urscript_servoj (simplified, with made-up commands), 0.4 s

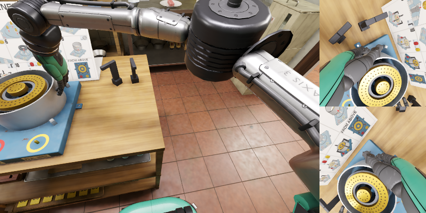R joints 106 -10 -94 60 92 -58 157, 542 288 163, 12 90 -42, 29 -44 -85, 24, tips 68 88 87, 31 126 113, 4 129 122, -19 114 120, -45 106 99. L joints 22 75 5 89 97 -84 100, 515 439 163, 37 -83 -41, -18 -50 85, 22, tips 68 -88 86, 31 -125 113, 3 -126 124, -19 -115 120, -45 -106 98. Torso joints 221. Base. Head -10 42. Camera 146 -14 424, 62 -12 -78, -17 -99 3
right: servoj([1.8471, -0.1817, -1.6366, 1.0450, 1.5986, -1.0113, 2.7330])
right: rq_move(191)
right: set_thumb([0.068, 0.088, 0.087])
right: set_index([0.031, 0.126, 0.113])
right: set_middle([0.004, 0.129, 0.122])
right: set_ring([-0.019, 0.114, 0.120])
right: set_little([-0.045, 0.106, 0.099])
left: servoj([0.3887, 1.3068, 0.0897, 1.5526, 1.6901, -1.4674, 1.7441])
left: rq_move(196)
left: set_thumb([0.068, -0.088, 0.086])
left: set_index([0.031, -0.125, 0.113])
left: set_middle([0.003, -0.126, 0.124])
left: set_ring([-0.019, -0.115, 0.120])
left: set_little([-0.045, -0.106, 0.098])
set_torso([0.221])
set_base([0.000, 0.000, 0.0000])
set_head([-0.1705, 0.7413])

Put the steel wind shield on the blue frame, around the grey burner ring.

right: servoj([1.8511, -0.0859, -1.6121, 1.1472, 1.5965, -1.0025, 2.7482])
right: rq_move(184)
right: set_index([0.031, 0.126, 0.112])
right: set_middle([0.005, 0.134, 0.119])
right: set_ring([-0.021, 0.123, 0.115])
right: set_little([-0.045, 0.107, 0.098])
left: servoj([0.4323, 1.3095, 0.0879, 1.4708, 1.7255, -1.5107, 1.6916])
left: rq_move(184)
left: set_index([0.031, -0.126, 0.112])
left: set_middle([0.005, -0.134, 0.119])
left: set_ring([-0.020, -0.125, 0.114])
left: set_little([-0.045, -0.107, 0.098])
set_base([0.000, 0.000, 0.0001])
